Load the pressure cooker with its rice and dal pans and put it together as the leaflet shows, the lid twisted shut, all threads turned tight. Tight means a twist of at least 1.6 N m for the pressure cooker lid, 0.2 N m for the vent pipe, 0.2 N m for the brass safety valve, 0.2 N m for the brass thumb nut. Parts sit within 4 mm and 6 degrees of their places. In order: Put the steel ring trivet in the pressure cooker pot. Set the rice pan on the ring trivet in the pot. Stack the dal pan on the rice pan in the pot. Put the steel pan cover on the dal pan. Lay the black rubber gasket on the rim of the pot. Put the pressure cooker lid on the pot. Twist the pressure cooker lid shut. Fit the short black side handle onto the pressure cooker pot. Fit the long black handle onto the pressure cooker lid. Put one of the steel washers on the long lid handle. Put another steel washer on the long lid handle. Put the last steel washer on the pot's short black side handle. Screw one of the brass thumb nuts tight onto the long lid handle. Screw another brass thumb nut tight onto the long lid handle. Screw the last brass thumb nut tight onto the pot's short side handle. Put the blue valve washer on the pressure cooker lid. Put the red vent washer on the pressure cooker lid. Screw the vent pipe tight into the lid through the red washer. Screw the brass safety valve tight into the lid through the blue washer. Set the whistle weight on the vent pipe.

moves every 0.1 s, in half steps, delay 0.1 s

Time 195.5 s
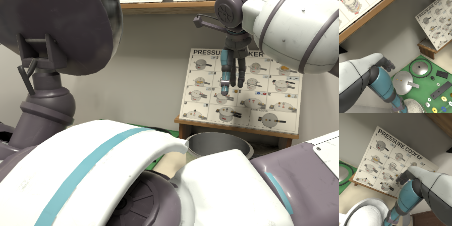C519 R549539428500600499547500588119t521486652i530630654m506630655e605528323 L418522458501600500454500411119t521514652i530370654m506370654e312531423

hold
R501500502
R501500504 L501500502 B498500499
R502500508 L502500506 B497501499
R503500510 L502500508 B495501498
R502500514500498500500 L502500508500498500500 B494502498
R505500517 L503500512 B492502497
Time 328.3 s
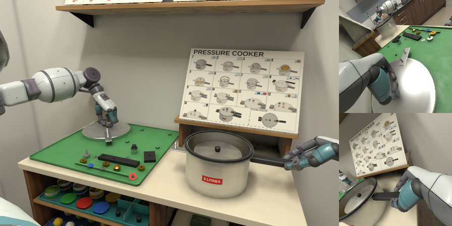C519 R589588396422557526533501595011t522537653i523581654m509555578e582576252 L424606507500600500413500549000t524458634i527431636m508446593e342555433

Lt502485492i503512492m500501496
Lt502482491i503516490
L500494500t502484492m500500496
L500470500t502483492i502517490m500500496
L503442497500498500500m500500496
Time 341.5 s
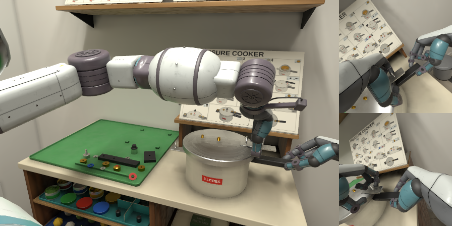C519 R589588396422557526533501595011t522536653i523580654m509555578e582576252 L566580401500600500455500411025t524472633i524406637m508446593e444527415

Li501510498
Li501508498
Li501508498
hold
L500502494500502500500
L497502490500508500500i501508497
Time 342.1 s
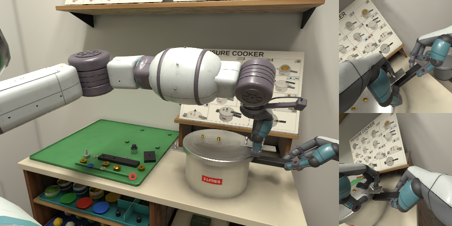C519 R589588396422557526533501595011t522536653i523580654m509555578e582576252 L566580403500600500456500410023t524471633i525411636m508446593e444527415

L496502485500510500500
L496502485500508500500i501509497
hold
Li502512497
hold
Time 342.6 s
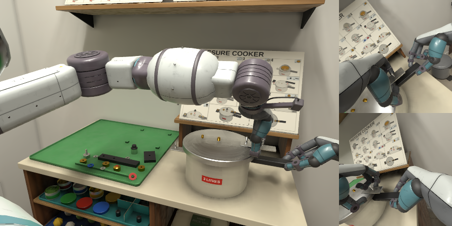C519 R589588396422557526532501595012t523534653i524578654m509555578e582576252 L566580402500600499452500412023t524472633i525410635m508446593e443528416

Rt503531489i505473489 Li502513496
hold
Li502514496
Li502514496
L496500486i502514496
hold
Li502515495
R501498502
hold
Li502516495
hold
Ri504475490 L499500488i503516495
L502500493502494499500
L506498500502486499500
L510496506502482499500
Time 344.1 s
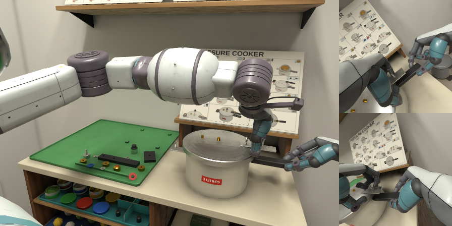C519 R589588395422557526532502595012t523534653i524578654m509555578e582576252 L566580402500600499455500411021t524471633i526414635m508446593e444528415

L510488508502482499500
L507466504502488499500i501508496e514478484
L502448499i500504497e503468489
L500444500i499498500e498468492
Rt503533488 L499452502i498490504e497476495
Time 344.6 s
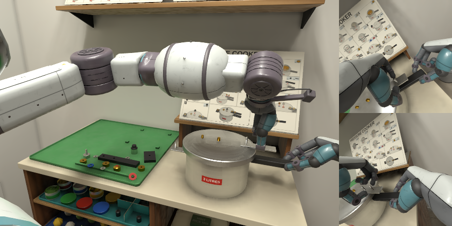C519 R589588396422557526532501595012t523535653i524578654m509555578e582575252 L568573404500600500464500407016t524471633i527425631m509446593e447523412

L501472502i498489504e499486496
Le499494498
hold
hold
L500498500i500499501
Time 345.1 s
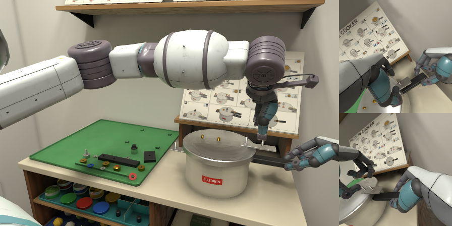C519 R589588396422557526533501595011t522536653i524579654m509555578e582576252 L568568404500600500464500407022t524471633i525413635m509446593e447521411

Lt501502504i500495507m500500505
Lt501513515i501482517m499498524
Lt501527520i503468518m498473550
Lt499535513i505470510m500433552
Lt498528503i507480501m502437532
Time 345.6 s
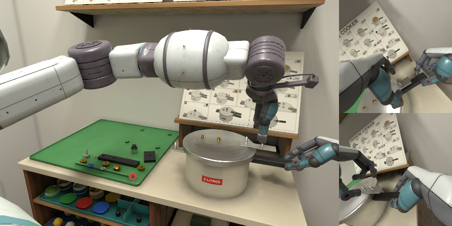C519 R589588396422557526533501595011t522536653i524579654m509555578e582576252 L568568404500600500464500407065t525492652i527384655m507431636e447521411

Lt497514499i506491499m502457509
Lt498506499m501481500
hold
L495500503t500498501i500504501m500501499
L471498514500498500500t500494501i500508501m500508499
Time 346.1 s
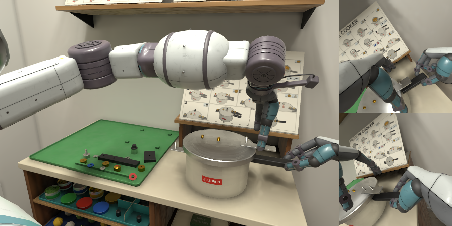C519 R589588396422557526533501595011t522536653i524579654m509555578e582576252 L568568404500600500464500407119t522514652i534371654m509371655e447521411

L441494528500496500500t500491501i500510501m500510500
L418492541500494500500t499489501i500510500m500510500e428496546
L407492548498492501500t500489501i500510500m500510501e415490548
L403492549498492501500t500493500i500510500m500511500e409492547
L401492549498492501500i500504500m500505500e412494542
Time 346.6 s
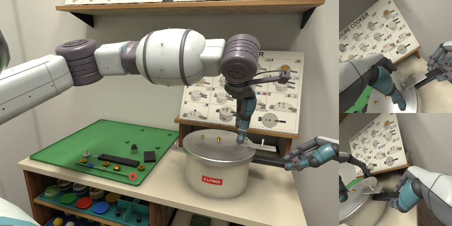C519 R589588396422557526533501595011t522536653i524579654m509555578e582576252 L550567413501600500469500405091t522498656i533388655m509387655e428520422

L401492549499492502500t500499498i500504500m500505500
L401494549499494502500t500498500
L403492549501494502500t500495500e407500531
L403494549501492502500t500495500e407496525
L403496549499490502500t500496500e411502522
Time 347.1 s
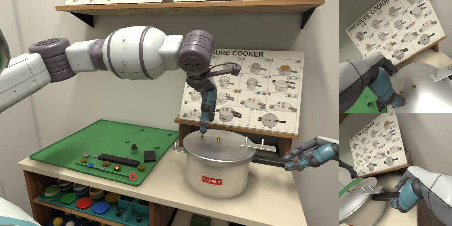C519 R589588396422557526533501595011t522536653i524579654m509555578e582576252 L524565425501600501475501403081t522494653i533393655m509393655e404519431

L403506549499488502500t500497500i500502500m500502499e408510520
L407518546498486501500t500499500i500501500m501500500e415514516
L410538543499480502500e421522515
L418554541501476502500i500499500m500499500e435524511
L427568536501474502500
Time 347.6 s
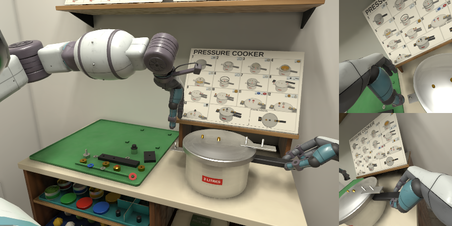C519 R589588396422557526533501594011t522536653i524580654m509555578e582576252 L500570437501600500488500401077t522491653i533394655m509394655e382524435

L430576533501472502500
L434578532499472502500
L447580525498476501500e472538505
L463580516500480500500e483534505
L479574508501486502500e497532505
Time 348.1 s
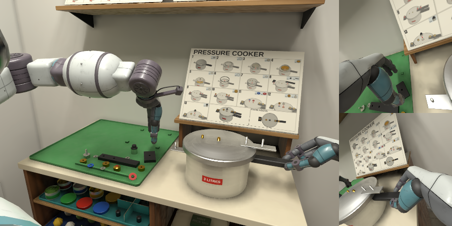C519 R589588396422557526533501594011t522536653i524580654m509555578e582576252 L484590445501600499511499401077t522491653i533393655m509393654e373534437

L492560502501492502500e503526503
L498534501
L501510502
hold
hold
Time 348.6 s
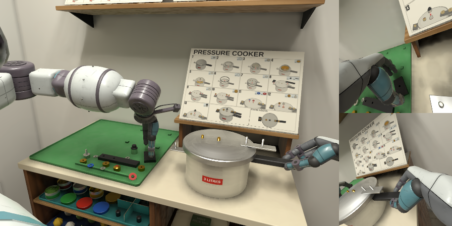C519 R589588396422557526533501594011t522537653i524580654m509555578e582575252 L482600446500600500517500401077t522491653i533393655m509393654e373538437

Rt504531490i504472490
L499498498
hold
hold
L500512500500502500500
L499524498500506500500
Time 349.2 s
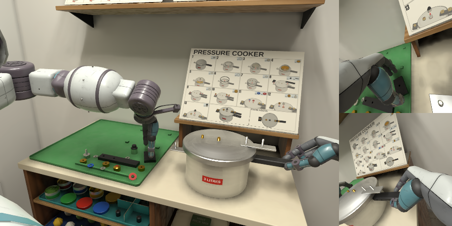C519 R589588396422557526533501595011t522537653i523581654m509555578e582575252 L482600445500600500517500401077t522491653i533393655m509393654e373538437

L499530498500506500500
L499526498
L500516500
L500506500
hold
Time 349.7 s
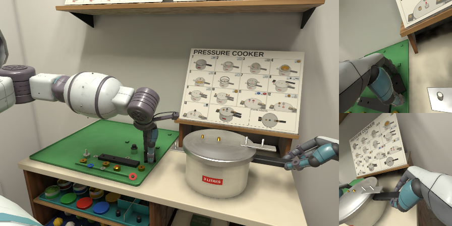C519 R589588396422557526533501595011t522537653i523581654m509555578e582575252 L482606445500600500513500401077t522491653i533393655m509393654e373541438

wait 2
L500502500
L500506500
L500510500
L500510500
L500508500
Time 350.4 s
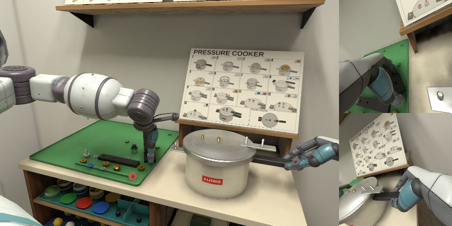C519 R589588396422557526533501595011t522537653i523581654m509555578e582575252 L482607445500600500514500401077t522491653i533393655m509393654e373542438

L500508500
hold
L500500500
Lt499500500
hold
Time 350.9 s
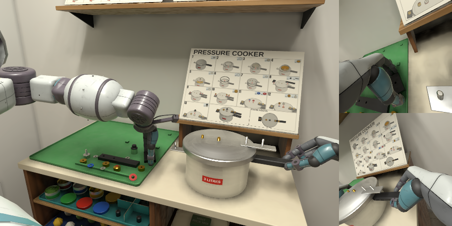C519 R589588396422557526533501595010t522537653i523581654m509555578e582575252 L482608445500600500514500401077t522491653i533393655m509393654e373543438

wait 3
Lt500498500i500502500m500502500
Lt500495500i500504500m500505500
Li500504500
Lt500496500i500505500m500505500
Lt500496500i500505500m500505500
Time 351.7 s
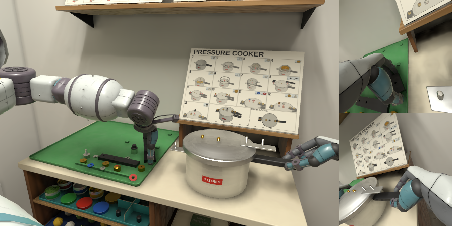C519 R589588396422557526533501595010t522537653i523581654m509555578e582575252 L482608445500600500514500401070t521487653i533396655m509397654e373543438

L500502500t500496500i500505500m500505500
Lt500501500i500505500m500499500
Lt500498500i500501500m500501500
Lt501490499i500503499m500504499
Lt501483498i500506499m500508498
Lt501480498i499509499m500509498
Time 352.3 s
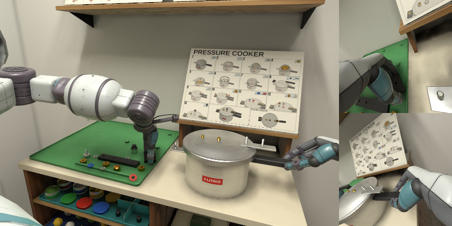C519 R589588396422557526533501595010t522537653i523581654m509555578e582575252 L482608445500600500514500401064t522485653i534400654m509401654e373543438

Lt501482498
Lt501481498i499511499m500511498
hold
hold
hold
L500478500
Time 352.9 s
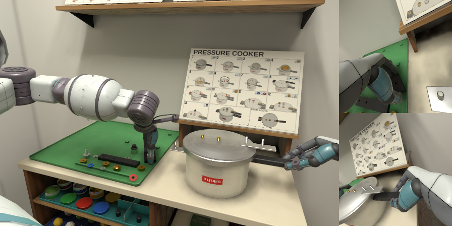C519 R589588396422557526533501595010t522537653i523581654m509555578e582575252 L482608445500600500514500401063t522484653i533401654m509401654e373543438

L500454500
L498434501500502500500
L498426499500504500500e493460496
L504420493500510500500e495458495
L513418486501518502500e497456495
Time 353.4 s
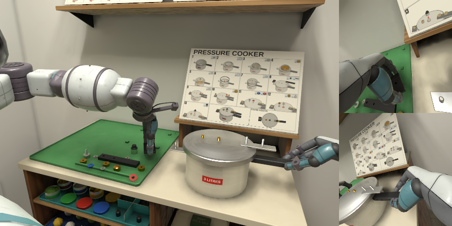C519 R589588396422557526533501595011t522537653i523581654m509555578e582575252 L482594445501600500511500401063t522485653i533401654m509402654e371535437

L525428477501526502500
L535440470500532500500
L542456462500536500500
L549464458500538500500e516482498
L555476452500532500500e534482497
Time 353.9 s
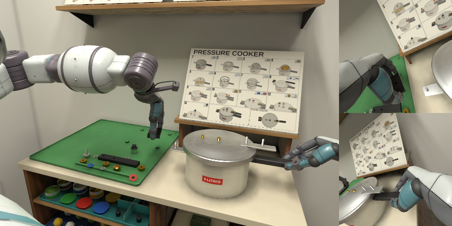C519 R589588396422557526533501595010t522537653i523581654m509555578e582575252 L490578438500600501485500401063t522485653i533401654m509402654e374528436

L561484449499524498500e547490498
L557492450498516499500e549492497
L545502459
L525504477500504500500
hold
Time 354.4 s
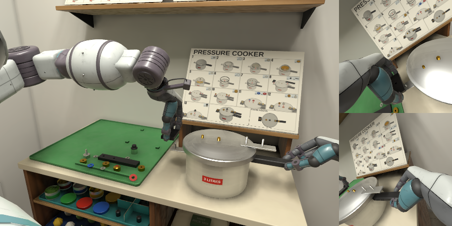C519 R589588396422557526533501595011t522537653i523581654m509555578e582576252 L503576426499600500469500405063t522485653i533401654m509402654e385526435

L500500500499500498500
L498500501
hold
hold
L509514502498502501500
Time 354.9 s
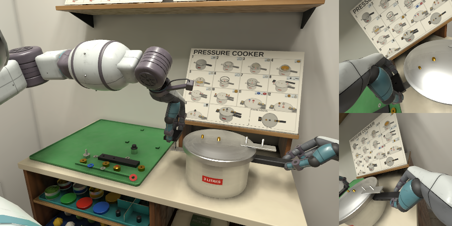C519 R589588396422557526533501595011t522537653i523581654m509555578e582576252 L504576425500600500468500405063t522485653i533401654m509402654e385526436

L515526502498502499500
L513524501
hold
hold
hold
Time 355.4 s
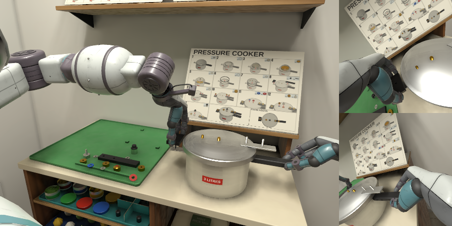C519 R589588396422557526533501595011t522537653i523581654m509555578e582576252 L506579426501600499468499405063t522485653i533401654m509402654e387529436

hold
L501504502
L500510500
L500512500
L500512500
L500512500
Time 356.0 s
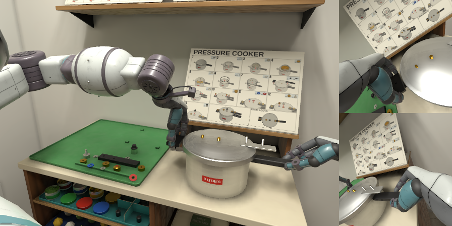C519 R589588396422557526533501595011t522537653i523581654m509555578e582576252 L506581426501600499468499405063t522485653i533402654m509402654e387530436

L500512500
L500512500
L500512500
L500512500e496500501
L500512500e496500501
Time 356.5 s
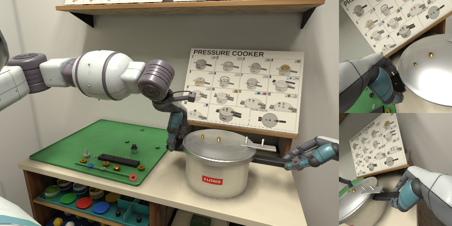C519 R589588396422557526533501595011t522537653i523581654m509555578e582576252 L506584426501600499468499405063t522485653i533402654m509402654e387532436

L500510500
L498514501
L500512500
L500512500
L500500500
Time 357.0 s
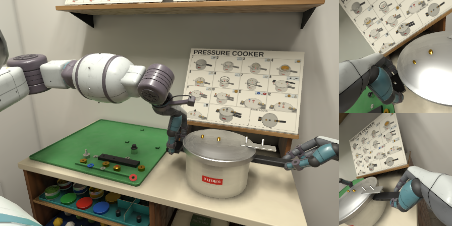C519 R589588396422557526533501595010t522537653i523581654m509555578e582575252 L506587426501600499468500405063t522485653i533402654m509402654e387533436

hold
hold
hold
Lt500480498i500509500
hold
Lt500490499i500505499m500505499
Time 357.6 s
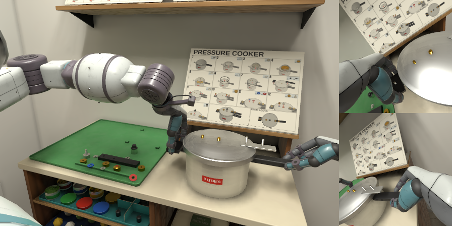C519 R589588396422557526533501595011t522537653i523581654m509555578e582575252 L506586426501600499468499405063t521485653i534402655m509402654e387533436

Lt501500500i499500499m500501500
Li499499500m500499500
Lt501500500
Lt500501500i500499500m500499500
Li500499500m500499500
Lt500504500i500495500m500495500
Lt500506500i500493500m500493500
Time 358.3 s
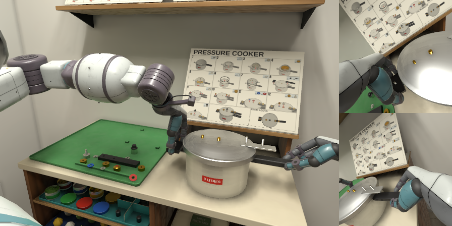C519 R589588396422557526533501595011t522537653i523581654m509555578e582575252 L506587426501600499468499405068t522488653i533399654m509399654e387533436

Lt500504500
Lt500501500
hold
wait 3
L500490500
L501476502
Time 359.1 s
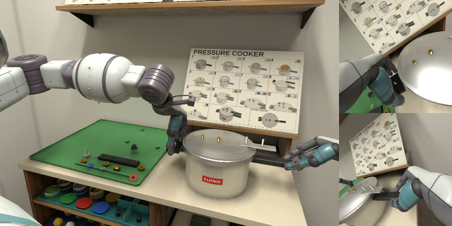C519 R589588396422557526533501595011t522537653i523581654m509555578e582575252 L506586426501600499468499405078t522492653i533393654m509393654e387532436

L501464502
L500466500
L500474500
L500488500
hold
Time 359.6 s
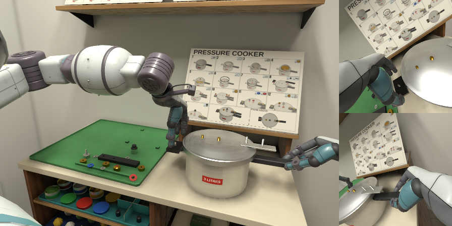C519 R589588396422557526533501595011t522537653i523581654m509555578e582575252 L506579426501600499468499405078t522492653i533393654m509393654e386530436

hold
hold
L474482505t500496500i500504500m500503500e475484498
L445464511501500502500t500492500i500507500m500507500
L419454515t500489500i500510500m500510500
L407466517501500502500t499489500i500511500m500511500
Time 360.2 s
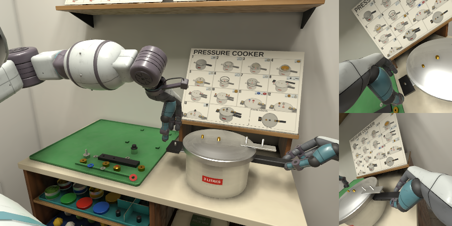C519 R589588396422557526533501595011t522537653i523581654m509555578e582575252 L496573427500600499468500405064t522484653i533400654m509400654e377527436

L404490520t499490500i500511500m500511500e401502495
L404520520501498502500t500491500i500506500m500505500e399514494
L405544517t500498500i500505500m500504500e400526491
L408552519t500498500i500503500m500504500e399532488
L409558516t500501500i501500500m499500500e403540485
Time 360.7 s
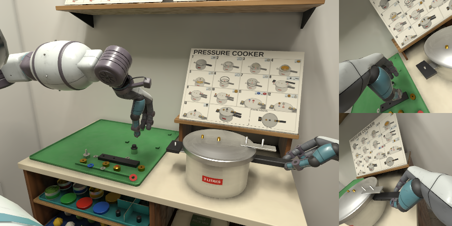C519 R589588396422557526533501595011t522537653i523581654m509555578e582575252 L471579432500600501468501405043t521474653i533412654m509411654e351531434

L411558516498498501500t501493499i500503500m500502500e403538478
L413554517t500498500i500501500e402534473
L415554516t500496500i500502500e409534469
L421550515t500490498i499505499m500505499e410528466
L426548511t500501500i500499500m500500501
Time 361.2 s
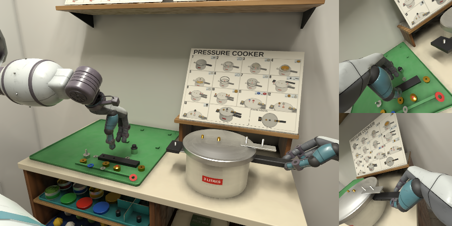C519 R589588396422557526533501595011t522537653i523581654m509555578e582575252 L451592436500600500469500405036t522470653i534413654m509413654e330539428

L439538510i500498501m500499501
L451532509
L471518506m500499500
L488506503i500500499
hold
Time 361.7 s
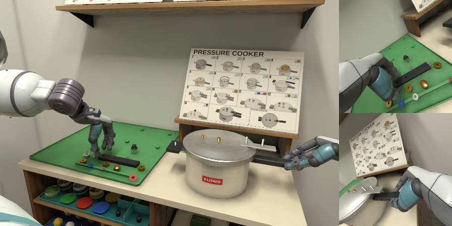C519 R589588396422557526533501595011t522537653i523581654m509555578e582575252 L438599438500600500469500405038t521471653i533413655m509413655e315544421

hold
hold
L510508514
L517518524
L516530523500502500500
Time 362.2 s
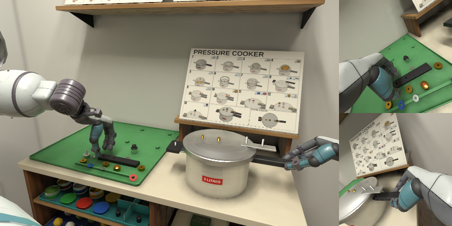C519 R589588396422557526533501595011t522537653i523581654m509555578e582575252 L440601440500600500469500405038t521471653i533413654m509413655e316545422

L507534511
L501522504
hold
L500500500
hold
hold
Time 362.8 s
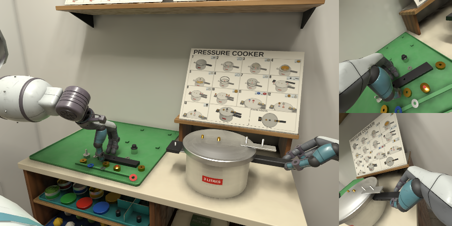C519 R589588396422557526533501595011t522537653i523581654m509555578e582575252 L441606442500600500468500405038t521471653i533413654m509413655e317547422

L500504500
L500506500
L500508500
L500508500
L500510500
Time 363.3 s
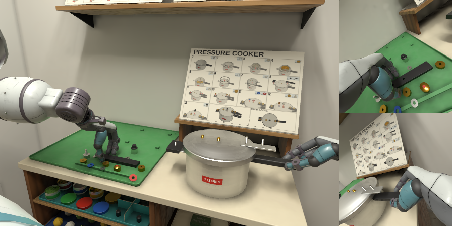C519 R589588396422557526533501595011t522537653i523581654m509555578e582575252 L441607442500600500468500405038t521471653i533413654m509413655e317547422

L500510500
hold
L500500500
hold
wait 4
Lt500498500i500501500m500503500
